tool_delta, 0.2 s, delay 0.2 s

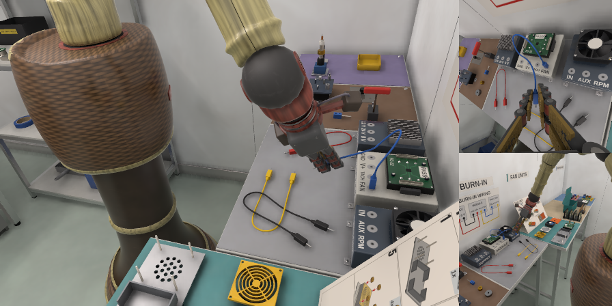R 155 405 517, 42 82 39, 5 40 -91, 11. Base. Camera 541, -6 58 81, 99 10 0

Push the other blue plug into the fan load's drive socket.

R519523484502575505495 B500500500
